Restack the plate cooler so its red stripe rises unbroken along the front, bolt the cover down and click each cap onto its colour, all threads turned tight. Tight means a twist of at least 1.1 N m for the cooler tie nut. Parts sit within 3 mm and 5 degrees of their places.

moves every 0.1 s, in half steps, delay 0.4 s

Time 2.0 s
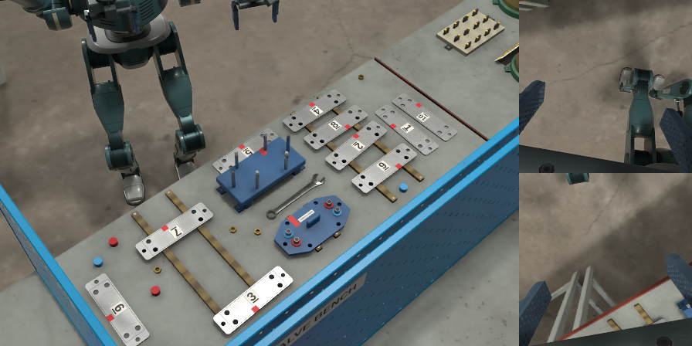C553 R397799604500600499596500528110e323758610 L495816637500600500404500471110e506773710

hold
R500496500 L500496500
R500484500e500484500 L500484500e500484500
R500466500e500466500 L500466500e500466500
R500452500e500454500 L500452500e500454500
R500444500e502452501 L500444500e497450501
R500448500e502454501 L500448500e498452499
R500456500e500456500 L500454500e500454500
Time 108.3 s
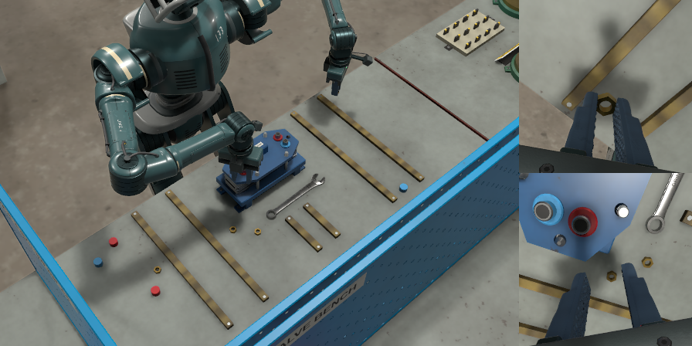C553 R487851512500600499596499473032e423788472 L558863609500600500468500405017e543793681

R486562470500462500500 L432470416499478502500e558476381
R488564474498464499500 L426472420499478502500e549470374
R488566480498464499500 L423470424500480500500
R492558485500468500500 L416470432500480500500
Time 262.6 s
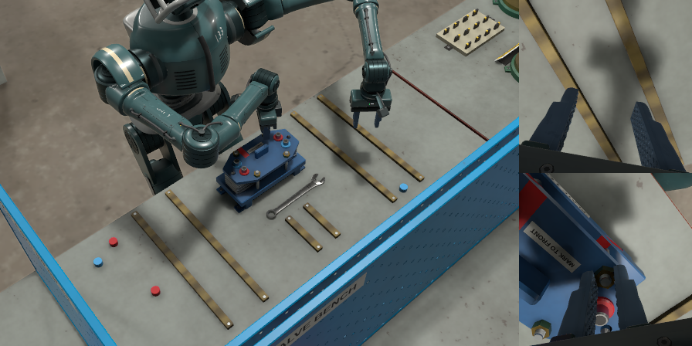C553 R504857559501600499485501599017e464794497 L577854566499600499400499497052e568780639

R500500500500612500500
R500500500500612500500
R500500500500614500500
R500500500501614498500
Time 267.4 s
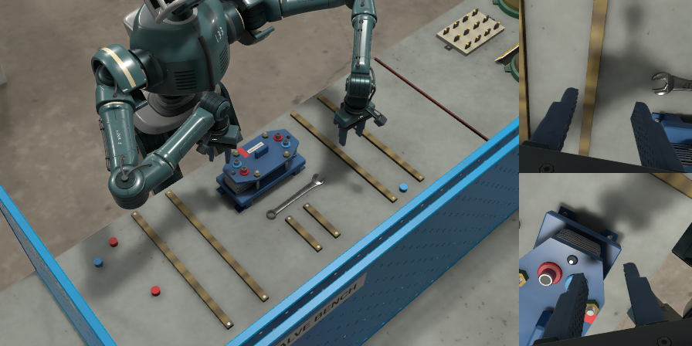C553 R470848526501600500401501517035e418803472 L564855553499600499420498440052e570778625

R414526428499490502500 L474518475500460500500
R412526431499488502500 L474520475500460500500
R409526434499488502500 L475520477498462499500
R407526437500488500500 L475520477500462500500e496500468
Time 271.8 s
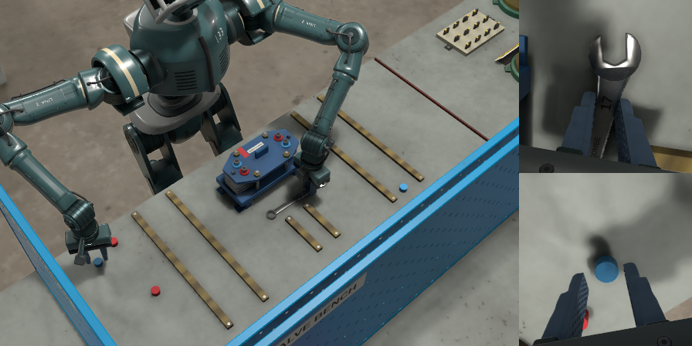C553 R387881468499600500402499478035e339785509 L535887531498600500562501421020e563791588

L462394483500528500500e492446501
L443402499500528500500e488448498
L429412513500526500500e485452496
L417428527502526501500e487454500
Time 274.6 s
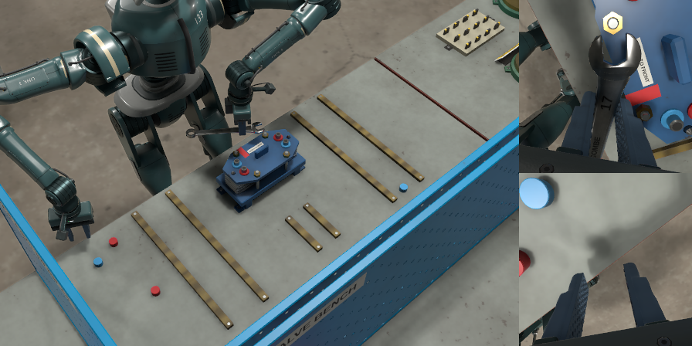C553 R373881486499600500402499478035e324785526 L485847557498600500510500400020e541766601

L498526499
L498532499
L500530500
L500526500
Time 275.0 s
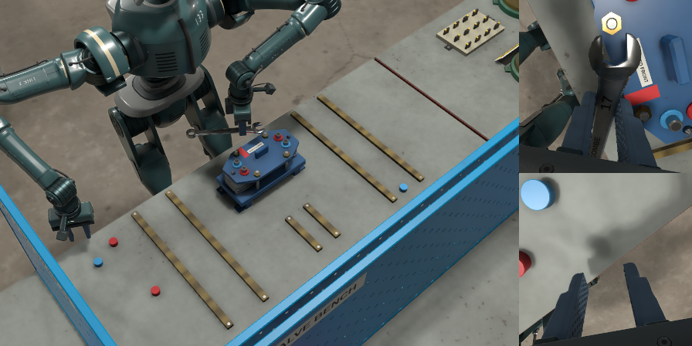C553 R373881486499600500402499478035e324785526 L485847557498600500510500400020e541766601

L500522500
L500514500
hold
hold
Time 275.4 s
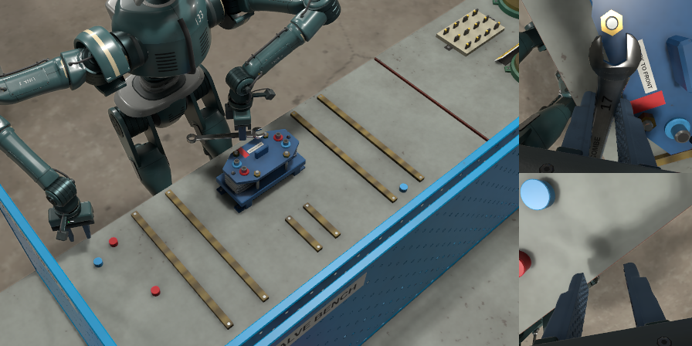C553 R373881486499600500402499478035e324785526 L485853557498600500510500401020e541769599

hold
L499502502500498500500
L499504502
L503506503
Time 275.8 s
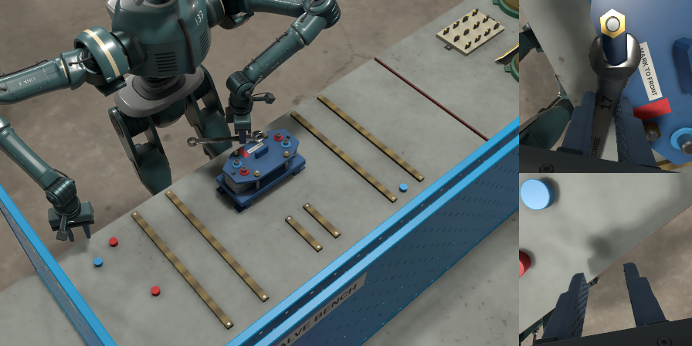C553 R373881486499600500402499478035e324785526 L485856557498600500510500400020e541771598

L507502504
L507500504
hold
L502500501
hold
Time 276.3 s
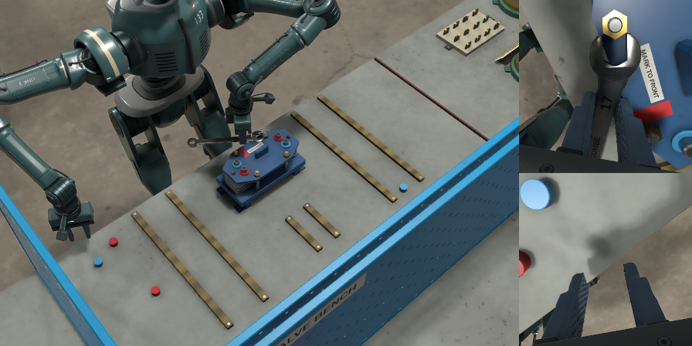C553 R373881486499600500402499478035e324785526 L485857557498600500511500401020e541772598

L502500501
L507500504
L513500506
L515500507
L510498506500502500500
L505498509501514498500
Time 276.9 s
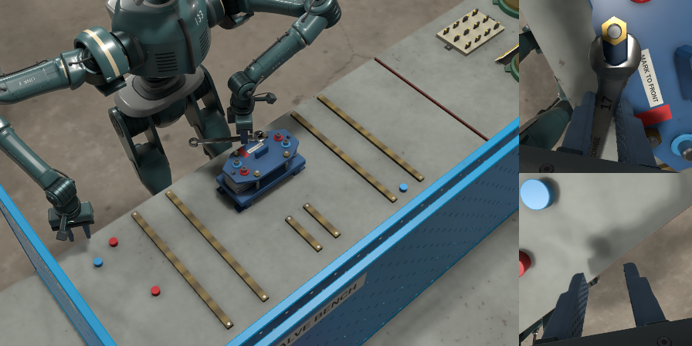C553 R373881486499600500402499478035e324785526 L486857557498600500511500401020e542772599

L500500513501524498500
L499500510502520501500
hold
hold
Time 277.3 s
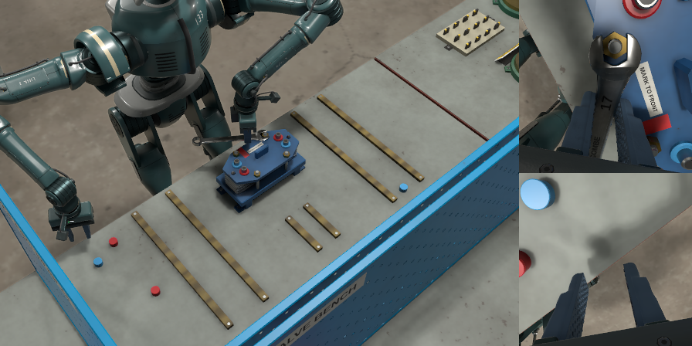C553 R373881486499600500402499478035e324785526 L489857558498600500510500400020e544772601

hold
L500500506501508498500
L499500507501510498500
hold
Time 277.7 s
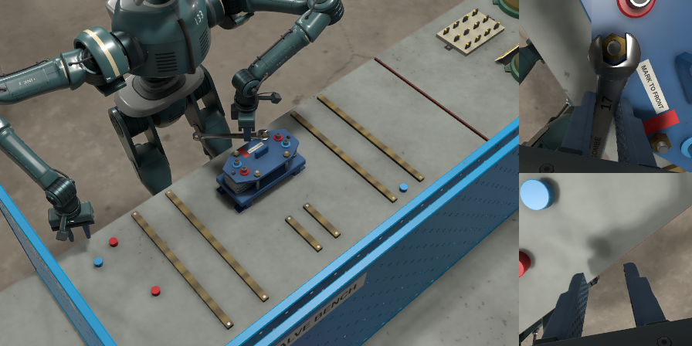C553 R373881486499600500402499478035e324785526 L489857559498600500500500400020e544772602

L500500506
L500500506500506500500
hold
hold
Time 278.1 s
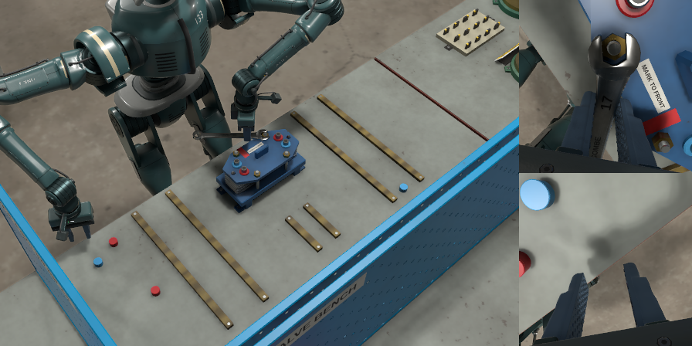C553 R373881486499600500402499478035e324785526 L489857560498600500498500400020e544772602

L501500511500520500500e497492503
L500500518500534500500e500496506
L500500516501528498500e503498505
Le502500501
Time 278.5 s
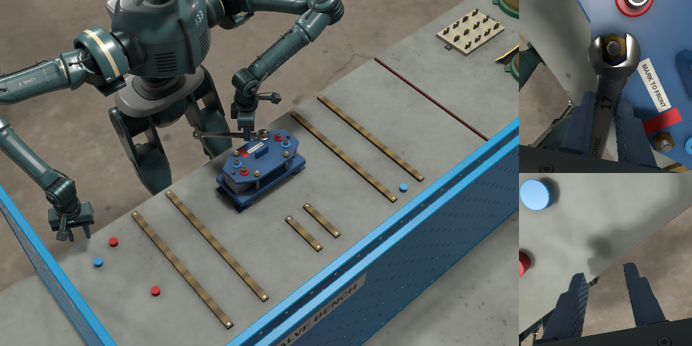C553 R373881486499600500402499478035e324785526 L489857560498600500497500400020e544772602

L500500506
hold
L500500506502508501500
L503500513502520501500
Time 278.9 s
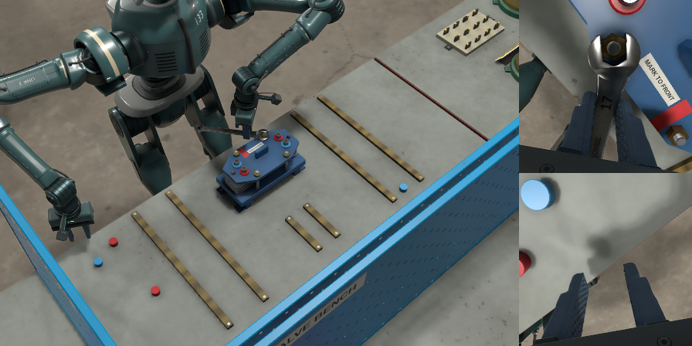C553 R373881486499600500402499478035e324785526 L489857562498600499483499402020e545771603

L503500518503532500500
L503500515501526498500
L502500510501514498500
hold
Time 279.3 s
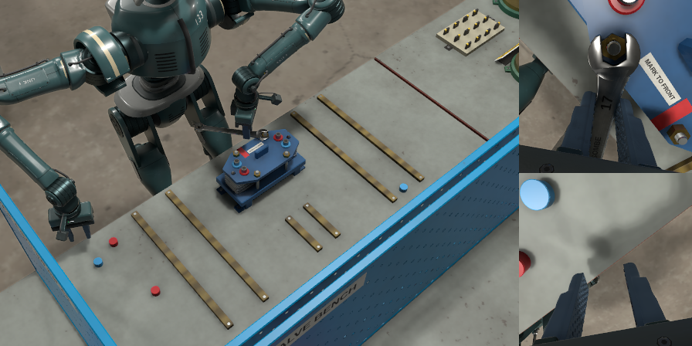C553 R373881486499600500402499478035e324785526 L489857562498600500481499402020e545771603

hold
L503500513501518498500
L505500519501530498500
L504500517501526498500
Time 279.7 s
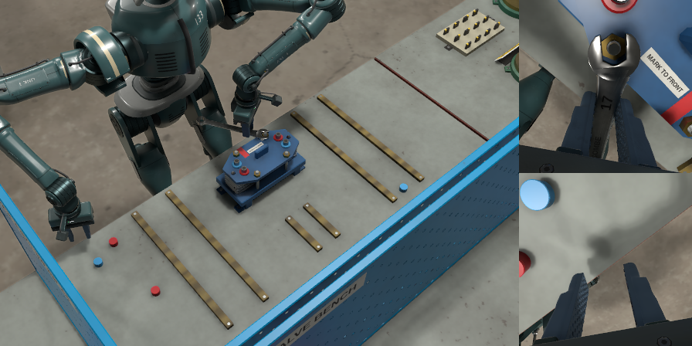C553 R373881486499600500402499478035e324785526 L489857563498600500469499405020e546772605

L504500511503514500500
hold
hold
L504500514503520500500
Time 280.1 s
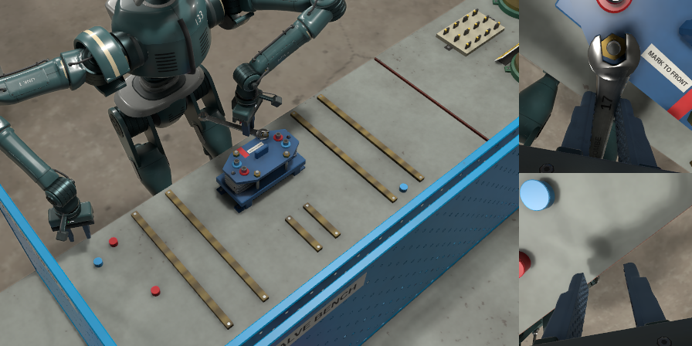C553 R373881486499600500402499478035e324785526 L489857565498600499458498409020e546772606

L507500519503534500500
L507500516503528500500
hold
L502500507501506498500
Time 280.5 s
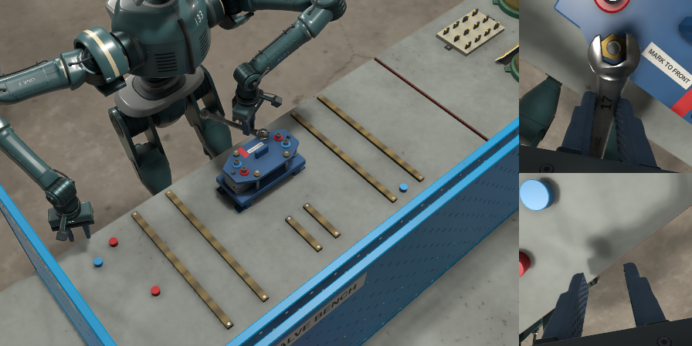C553 R372881486499600500402499478035e324785526 L490857565498600499456498410020e546772606

hold
hold
L505500512501518498500e500492506
L509500518503530500500e504494511
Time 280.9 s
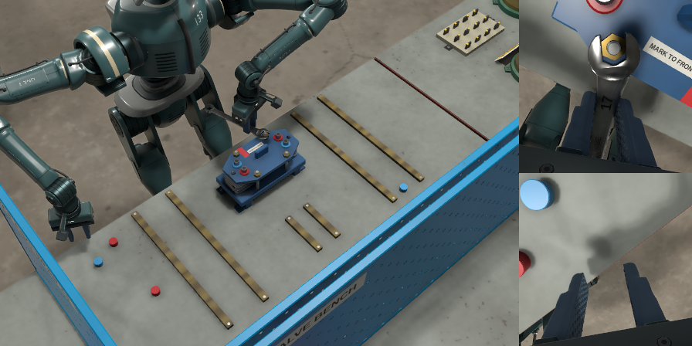C553 R373881486499600500402499478035e324785526 L490857567498600499444498417020e547772608

L508500515503526500500e504496511
hold
hold
hold
L507500511501518498500
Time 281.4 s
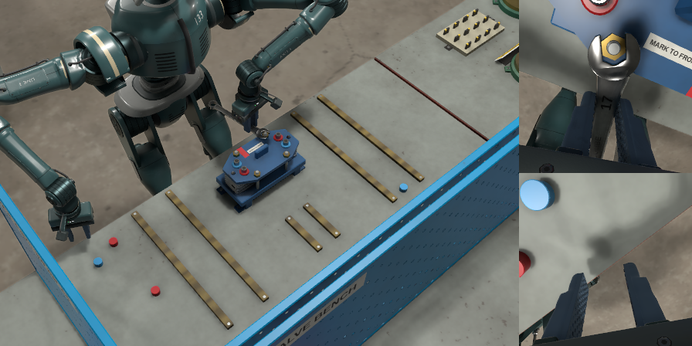C553 R373881486499600500402499478035e324785526 L491857568497600499435498424020e548771609

L510500516501530498500
L510500513501526498500
hold
hold
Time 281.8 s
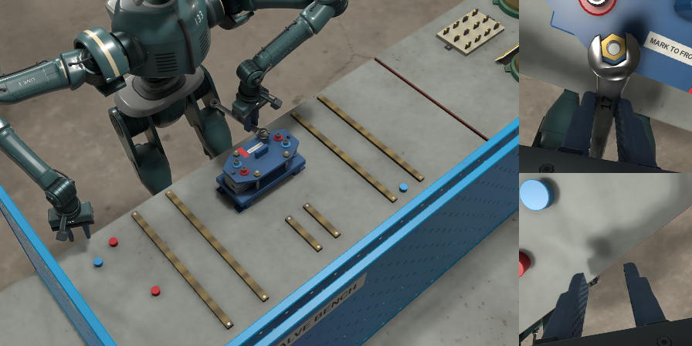C553 R372881486499600500402499478035e324785526 L491857568497600499433498426020e548771610

hold
L508500512503520500500
L511500515503532500500
L511500512501526498500
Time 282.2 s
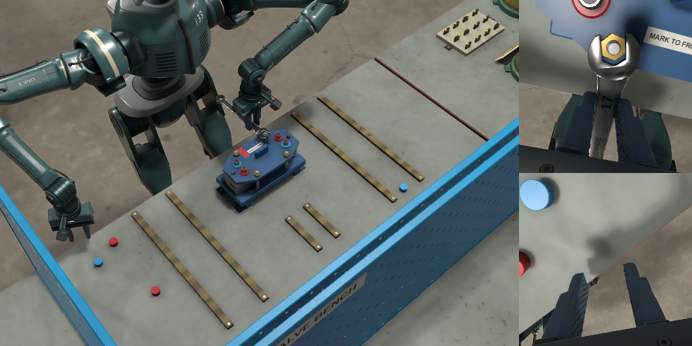C553 R372881486499600500402499478035e324785526 L492857570497600499425498434020e549772612

L508500509501516498500
hold
L508500509
L508500509503510497500
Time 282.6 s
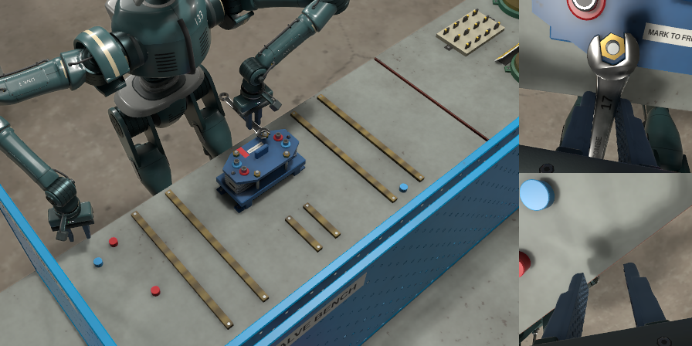C553 R372881486499600500402499478035e324785526 L493857570497600499419497442021e549772613

L505500507503502497500
L500500503503492497500
L497498500503488497500
L494496500501488498500
L488490505
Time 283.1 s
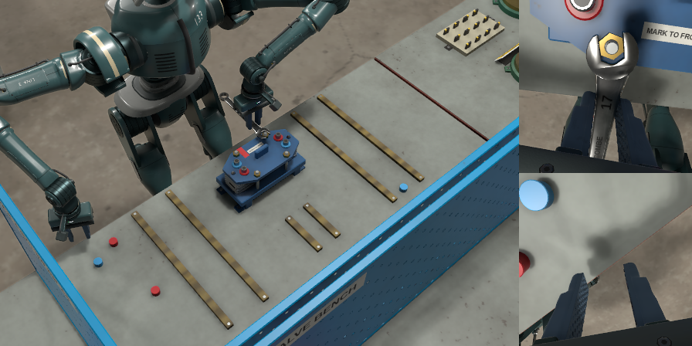C553 R372881486499600500402499478035e324785526 L493857570496600499418496442021e550772614

L484482507
L484470500500498500500e490474494
L483462486502496501500
L468460460502492501500
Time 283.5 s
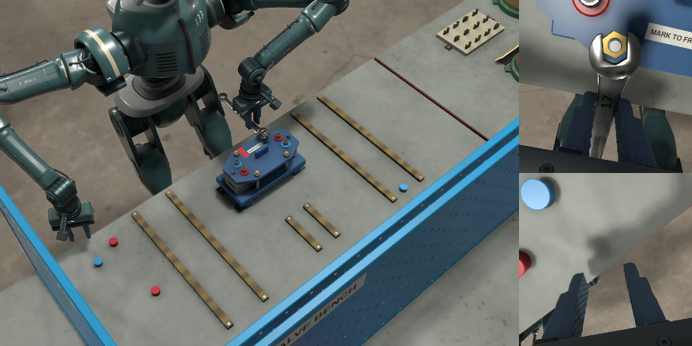C553 R373881486499600500402499478035e324785526 L492856570498600499423498436020e549772612

L451466440500488500500
L434480432500484500500
L425494437500484500500
L423516448500484500500e437504416
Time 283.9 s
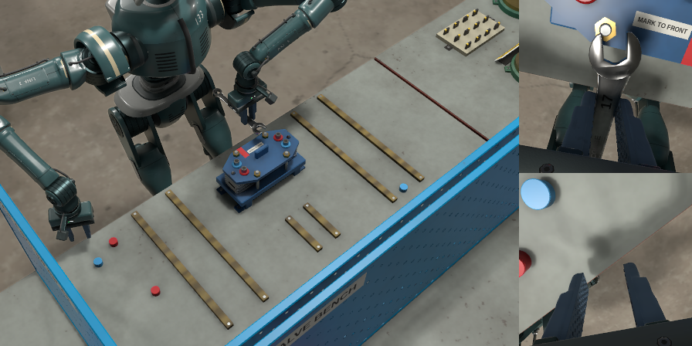C553 R373881486499600499402499478035e324785526 L489850569497600500424498434020e547768611

L428532461498484499500
L451544477499488502500
L475542489499492502500
L494528498
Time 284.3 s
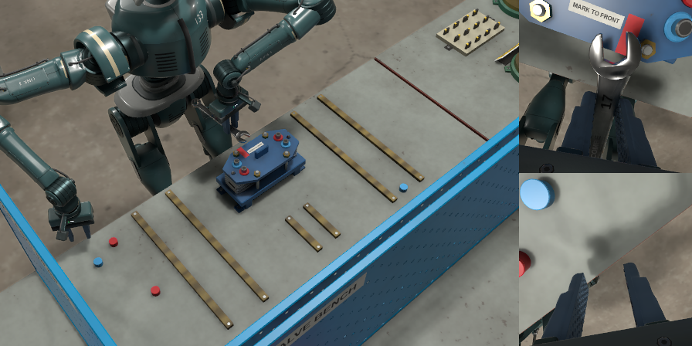C553 R373881486499600500402499478035e324785526 L475847556498600501432499427020e538766595

L498510499
hold
hold
L500504500500498500500
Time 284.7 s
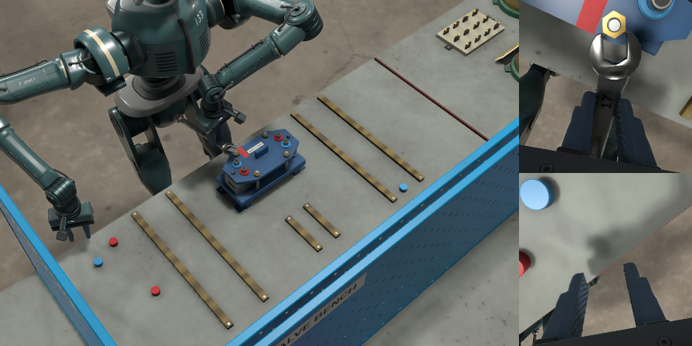C553 R373881486499600500402499478035e324785526 L466855552498600500438499421020e528769584

L500508500
L503508500
L508504496
hold
hold
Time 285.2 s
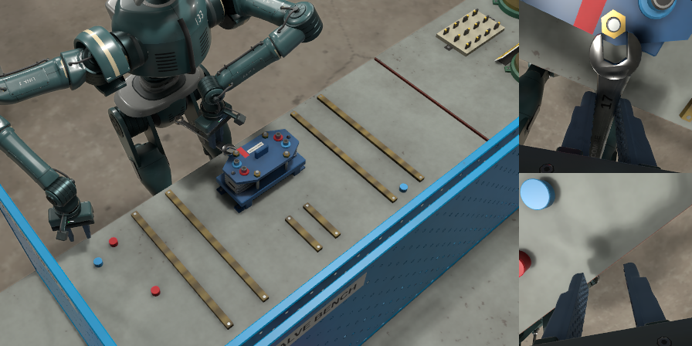C553 R373881486499600500402499478035e324785526 L466856552498600500439499421020e528770583

L500498500
hold
hold
hold
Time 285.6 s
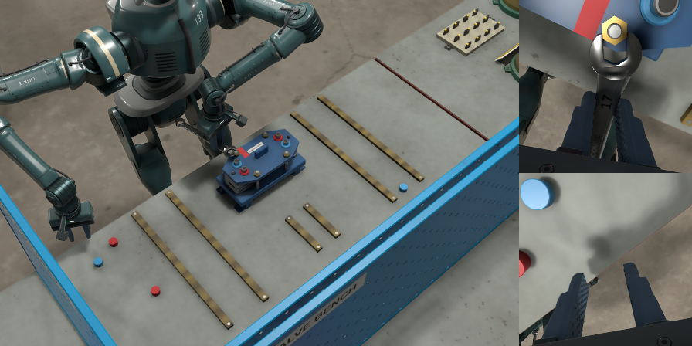C553 R373881486499600500402499478035e324785526 L467857552498600500439499421020e529771583

L507500498
L515500494502500501500
L515500494
L511500496502502501500
L509498505500514500500
L512498513500530500500
